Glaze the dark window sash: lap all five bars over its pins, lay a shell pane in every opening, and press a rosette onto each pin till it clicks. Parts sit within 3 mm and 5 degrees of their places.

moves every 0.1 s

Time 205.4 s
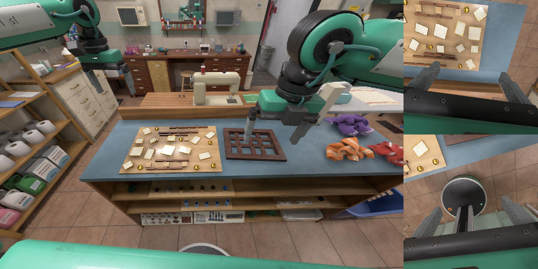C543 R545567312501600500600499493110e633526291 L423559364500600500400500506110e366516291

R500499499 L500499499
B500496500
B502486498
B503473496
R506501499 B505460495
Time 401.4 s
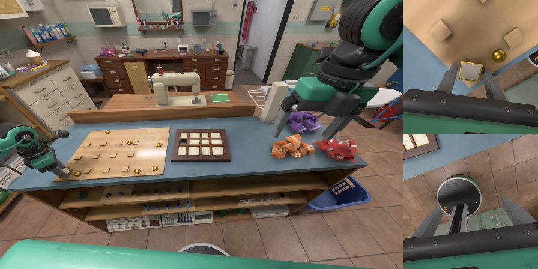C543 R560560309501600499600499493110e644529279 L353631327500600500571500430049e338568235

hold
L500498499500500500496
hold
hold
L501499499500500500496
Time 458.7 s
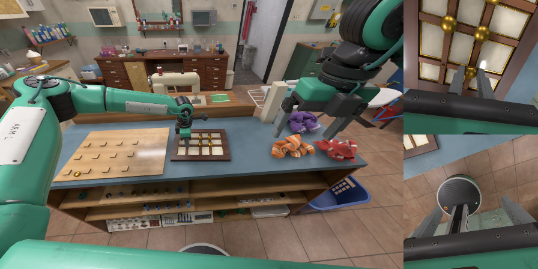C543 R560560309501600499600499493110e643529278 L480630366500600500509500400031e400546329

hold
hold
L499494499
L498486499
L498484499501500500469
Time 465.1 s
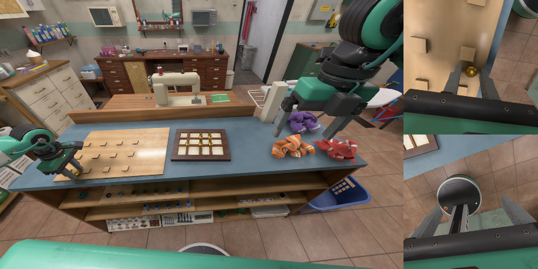C543 R560559309501600499600499493110e644529279 L367632325500600500508500400034e338566238

hold
hold
L501499499500500500466
hold
hold
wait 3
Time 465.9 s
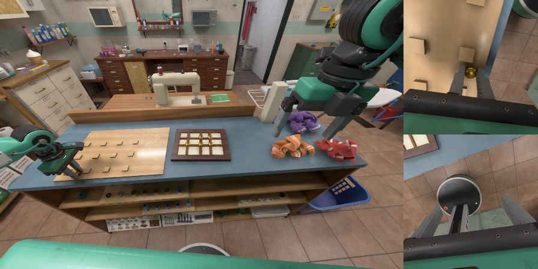C543 R560559309501600499600499493110e643529279 L367632325500600500508500400022e338566238

L500487499
L501476500
L507477502
L515486505
L525491511
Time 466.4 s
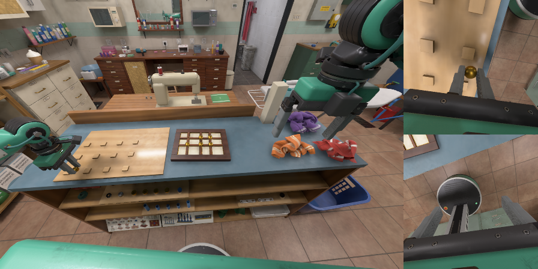C543 R560559309501600499600499493110e644529279 L369625326501600500508500400022e338566240

L535491515
L545490520
L551490523e508477549
L554491524e511474553
L554491524501500500500e516474555
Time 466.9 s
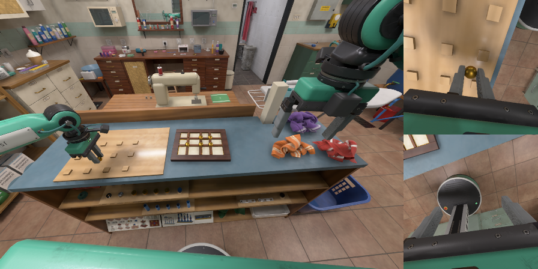C543 R560560309501600499600499493110e643529279 L393621337500600500508500400022e340556261

L554493523e520477555
L554494523e524479555
L554495524e528480554
L554495524e532481553
L554496524e534486550
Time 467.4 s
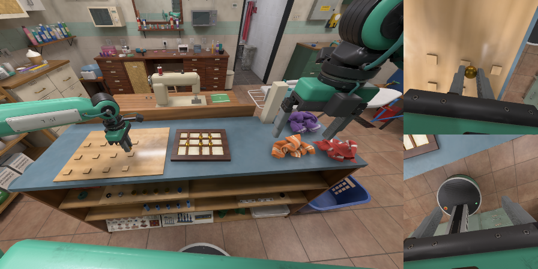C543 R560560309501600499600499493110e643529279 L420618350500600500508500400022e353544289

L554497524e537488548
L553498524e539492545
L553498523e543492543
L553500523500500499500e544495540
L553501524e545498537
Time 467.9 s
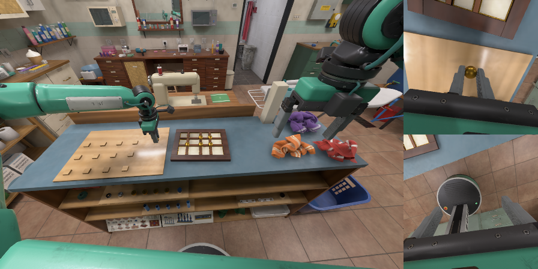C543 R560559309501600499600499493110e643529278 L448618363500600500508500400022e374539312

L553502524e548501535
L552503523e549503532
L547503521e545504526
L540504517
L530503513
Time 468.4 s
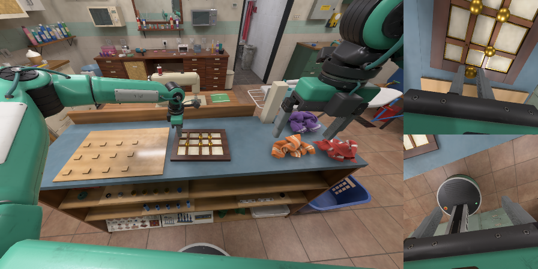C543 R560559309501600499600499493110e643529278 L473619375500600500508500400022e397540327

L522503510
L514503506
L509503503
hold
hold
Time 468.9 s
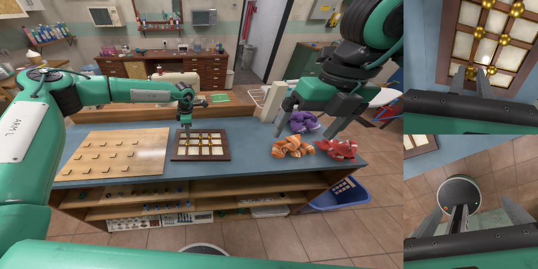C543 R560559309501600499600499493110e643529278 L481621379500600500508500400022e405542330

L499500499
hold
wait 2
L498499499
hold
L498499499
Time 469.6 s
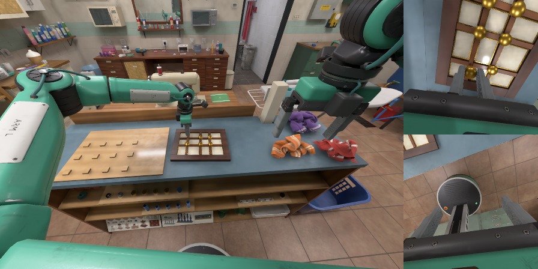C543 R560559309501600499600499493110e643529278 L480621379500600500508500400022e404542330

hold
hold
hold
L499506499
L500513499
L500515499
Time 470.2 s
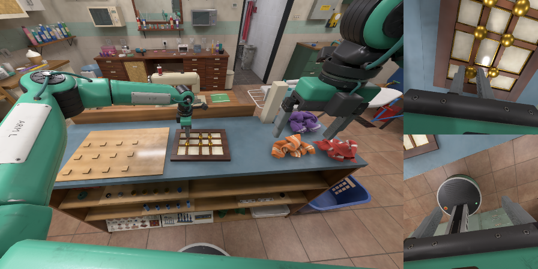C543 R560559309501600499600499493110e643529278 L480625379500600500508500400022e405544331

L499512499
L499509499
L499507499
L500505499
L500504499
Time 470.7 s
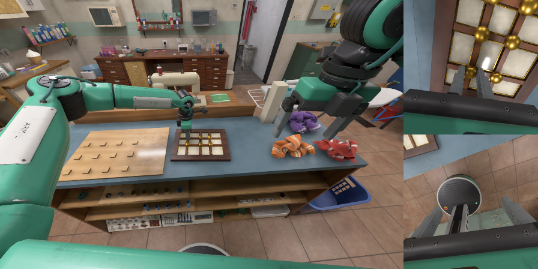C543 R560559309501600499600499493110e643529278 L480629379500600500508500400022e405546331

hold
hold
hold
L499502499500500500510
L499502499500500500509
hold
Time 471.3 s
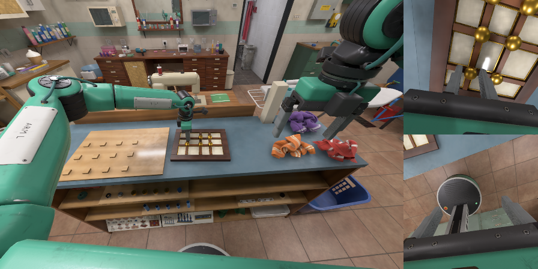C543 R560559309501600499600499493110e643529278 L480630379500600500508500400031e405547331

hold
L499493498
L498486499
L498484499500500500469
hold
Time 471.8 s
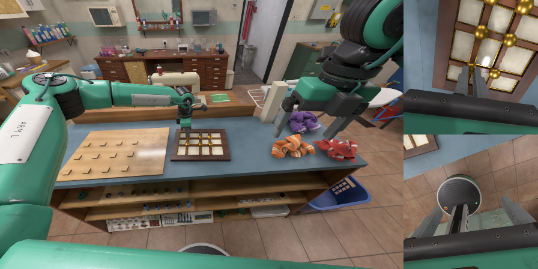C543 R560559309501600499600499493110e643529278 L480626379500600500508500400000e404545331

hold
hold
L500502499
L500506499
L500511499
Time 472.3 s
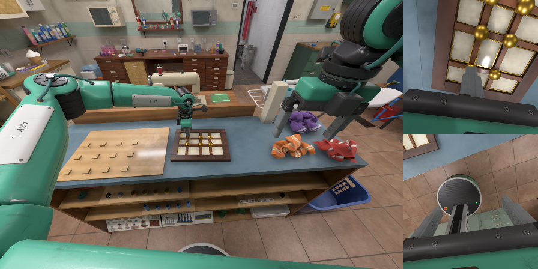C543 R560559309501600499600499493110e643529278 L480627379500600500508500400000e405545331

L499515499
L499518499e505507503
L499518499
hold
hold
